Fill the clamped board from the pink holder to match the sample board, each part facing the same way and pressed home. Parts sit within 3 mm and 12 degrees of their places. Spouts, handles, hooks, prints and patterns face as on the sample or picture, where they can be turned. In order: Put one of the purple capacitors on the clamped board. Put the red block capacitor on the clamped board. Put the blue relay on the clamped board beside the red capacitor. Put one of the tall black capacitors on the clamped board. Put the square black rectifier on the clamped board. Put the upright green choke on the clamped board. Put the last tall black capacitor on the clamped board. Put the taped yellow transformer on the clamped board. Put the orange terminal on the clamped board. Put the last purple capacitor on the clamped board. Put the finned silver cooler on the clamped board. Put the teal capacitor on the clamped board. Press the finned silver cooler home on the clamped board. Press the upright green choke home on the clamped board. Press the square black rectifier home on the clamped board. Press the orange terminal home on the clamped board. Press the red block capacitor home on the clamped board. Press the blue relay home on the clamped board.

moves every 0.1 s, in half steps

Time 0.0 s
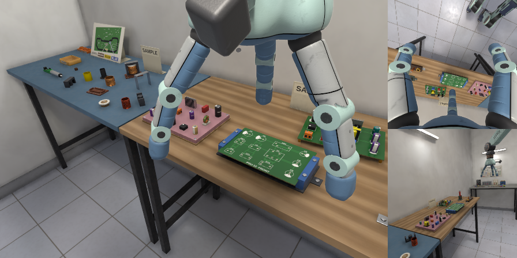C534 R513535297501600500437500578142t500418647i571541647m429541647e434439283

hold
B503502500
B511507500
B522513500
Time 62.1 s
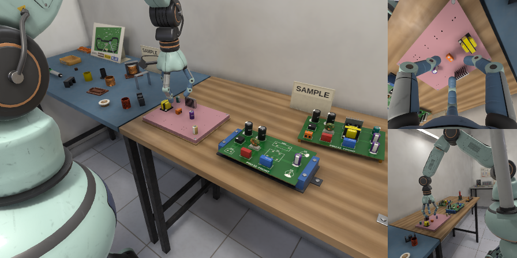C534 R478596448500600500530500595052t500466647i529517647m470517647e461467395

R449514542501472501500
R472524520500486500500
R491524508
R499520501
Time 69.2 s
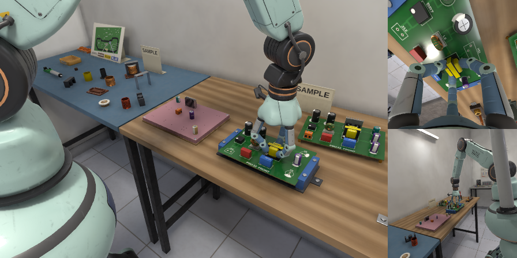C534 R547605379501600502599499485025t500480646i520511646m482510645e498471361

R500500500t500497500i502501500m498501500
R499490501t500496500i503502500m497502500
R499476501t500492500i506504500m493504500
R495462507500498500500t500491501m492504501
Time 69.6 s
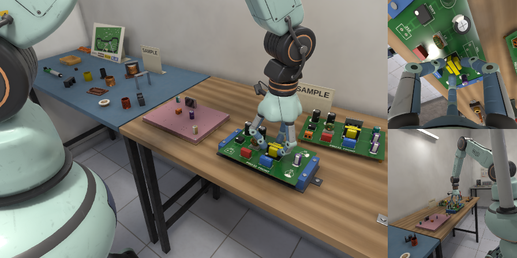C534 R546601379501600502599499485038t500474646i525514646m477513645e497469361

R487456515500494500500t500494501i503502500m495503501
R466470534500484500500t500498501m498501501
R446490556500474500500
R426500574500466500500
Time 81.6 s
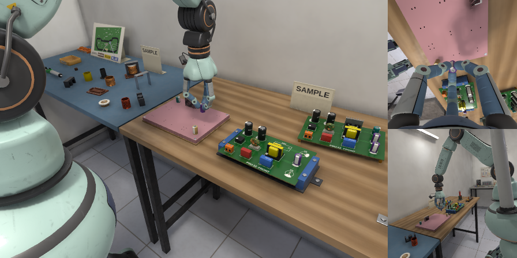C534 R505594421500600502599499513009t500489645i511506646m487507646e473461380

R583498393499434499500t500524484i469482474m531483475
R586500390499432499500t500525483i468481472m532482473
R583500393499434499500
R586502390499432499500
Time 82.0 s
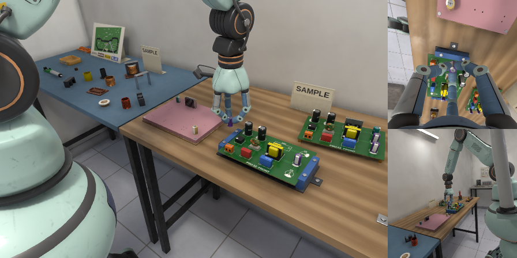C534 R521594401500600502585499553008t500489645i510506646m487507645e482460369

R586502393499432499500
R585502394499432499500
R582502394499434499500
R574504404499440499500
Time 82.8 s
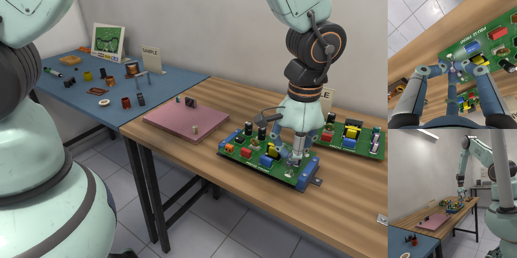C534 R551597362500600502519498598008t500489645i510506646m487507645e498467352

R501522499t500517490i477486483m524487483
R499512501
hold
hold
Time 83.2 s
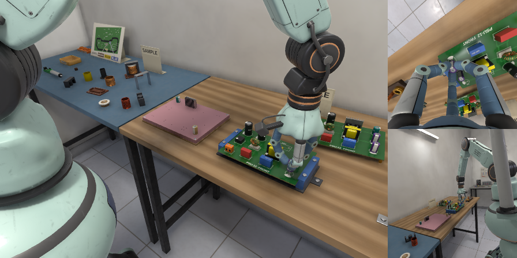C534 R552601362501600501517499599009t500489645i511506646m487507645e500469352

R500500500
hold
R499506499501496499500
R497510497502492496500
R499510499
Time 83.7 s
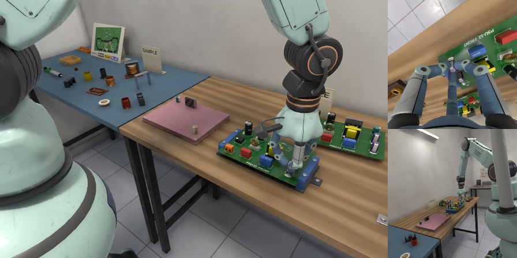C534 R551603361502600502514498599009t500489645i511506646m487507645e500469352

R501506499501496499500
R504504502
R504502504500500500500
R500500503
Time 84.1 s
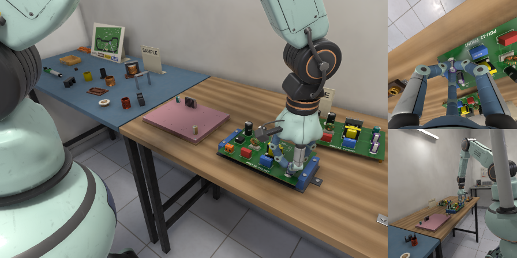C534 R552603361502600502513497599009t500489646i511506646m488507645e501470352

R494500500t500519489i474486481m526487482
R497502500t500522486i472484477m529485478
R501504499t500518490i476486482m525488483
R503504500
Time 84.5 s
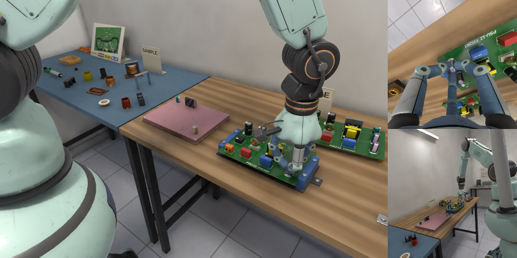C534 R551604361502600502513497599009t500489645i511506646m488507645e501470352

hold
Rt500519489i474486481m526487482
R500502500t500522486i472484477m529485478
R500504500t500526483i468482472m533483473
R500510500
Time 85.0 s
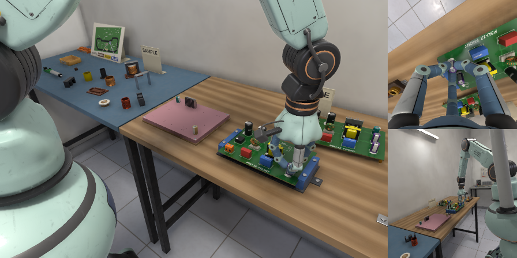C534 R551604361502600502513497599008t500489645i511506646m488507645e501470352

R500518500
R501524501
R501530501t500526483m531482474
hold
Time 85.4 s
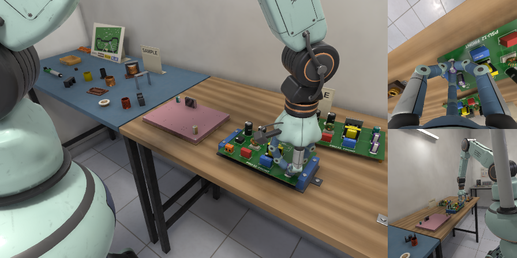C534 R551605361503600503513497599008t500490645i511506645m488507645e501471352

hold
R501516501t500520488i475485482m525486483
R501504501t500507496i490494495m509495495
R501502501t500499500i501500500m499500500
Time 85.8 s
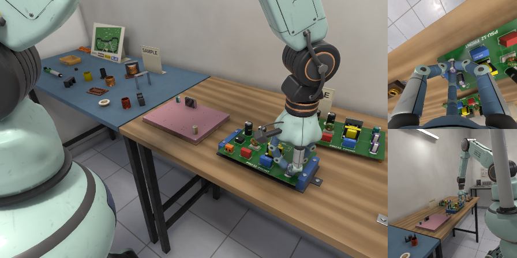C534 R551604361502600502513497599010t500488645i512506645m487507645e501470352

R501500501t500497500i502501500m498501500
R501490501t500496500i503502500m497502500
R500476503t500489500i508505500m492505500
R495464507500496500500t500489501i508505501m493505501
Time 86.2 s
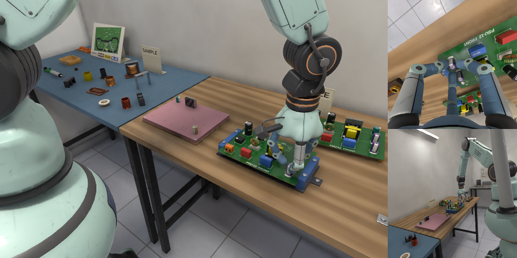C534 R552601362503600502512497599024t500480646i517510646m482510645e500469352

R487460518500488500500t500493501i506504501m496503501
R470474544500472500500
R455490572499456501500
R441498595497442500500
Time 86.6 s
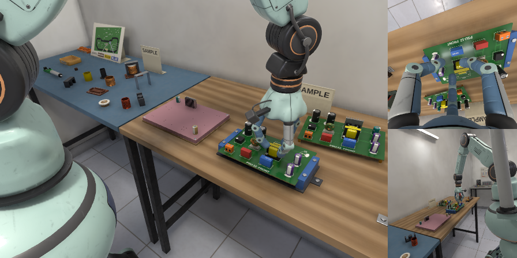C534 R544596373502600502487498599032t500475646i521512646m479512646e494464356

R431500608499434499500
R426502612500430500500
R426500615500430500500
R426500615500430500500
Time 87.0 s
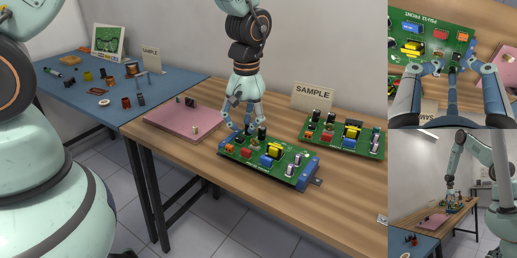C534 R528596398502600502439500580032t500475646i521512646m479512646e486462368

R428502613499430501500
R428502613499430501500
R429500615500432500500
R426500615500430500500
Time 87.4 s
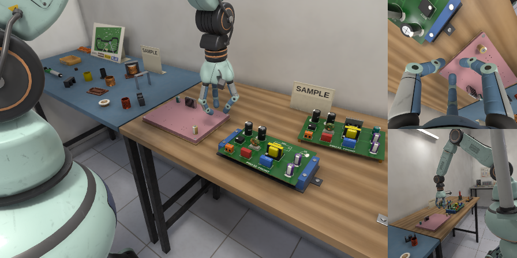C534 R512596423502600501408501538032t500475646i521512646m479512646e478464380

R429502612500430500500
R431502613501430501500
R429502612500432503500
R437500600500440500500
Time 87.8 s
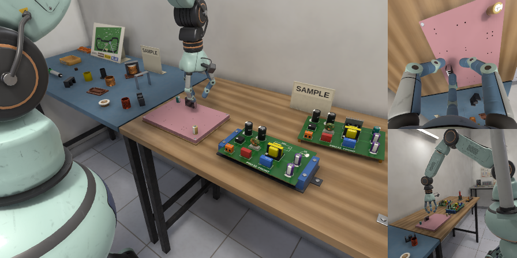C534 R496597447501600500401501487032t500475646i521512646m479512646e470470393

R446504586501448501500
R465512557501466501500
R483518529501484501500
R495518510501494501500
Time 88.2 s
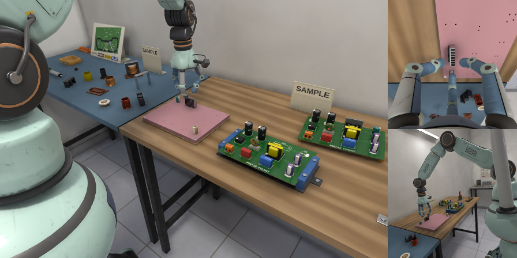C534 R490599458500600500406500466032t500475646i521512646m479512646e466475400

R499516501
R500508500501500499500
hold
hold
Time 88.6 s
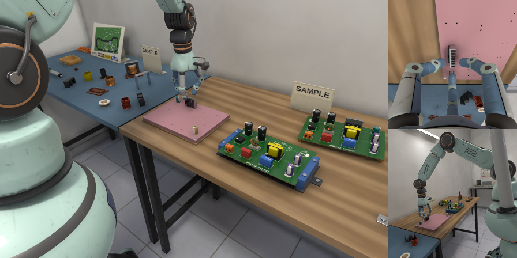C534 R489601458501600501406501465032t500475646i521512646m479512646e466476401

hold
R501506499t500505500i496498500m503498500
R501512499
R500518500t500505500i496498500
R500520500t500503500i496498500m503498500
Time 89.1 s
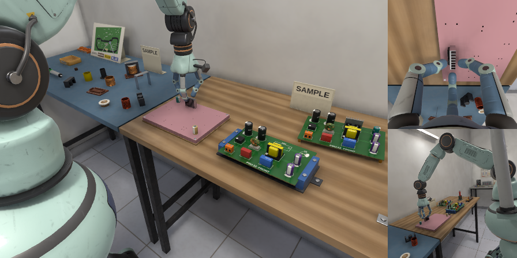C534 R490603458501600501406501465025t500480646i518511646m482511646e467478401

R500514500t500501500i499499500m500499500
Rt500504498i495497497m505497498
Rt500501500i499499500m502499500
Rt500504499i495497498m505498498
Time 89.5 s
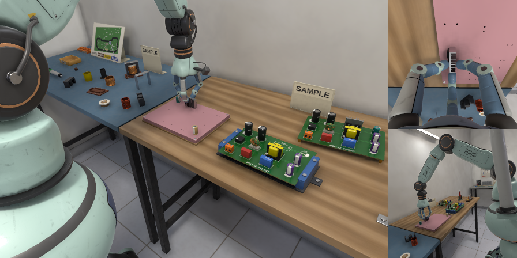C534 R490605458501600501406501465017t500484645i514508645m485508645e467479402

Rt500504501i496498500m504498500
Rt500506500i495497499
Rt500506500i496498500m503498500
R500500500499500501500t500506499i496497499m503497500
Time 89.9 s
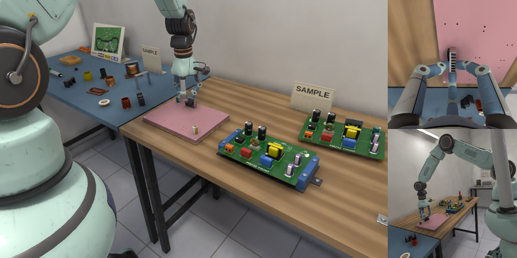C534 R490605458501600501406501465012t500487647i512508646m487508646e467479402

Rt500506499m503497500
Rt500508498i496496498m503497500
Rm503497500
Ri495495498
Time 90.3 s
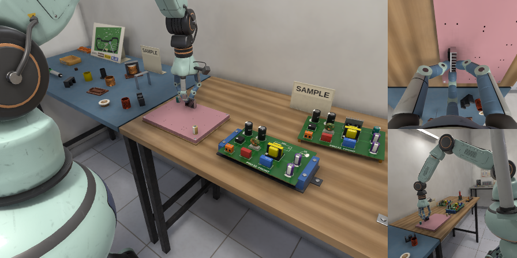C534 R490604458500600501406500465012t500488648i512508647m487508648e467479402

hold
hold
R501492499500502500500
R504476496500504500500
R513446485500518500500
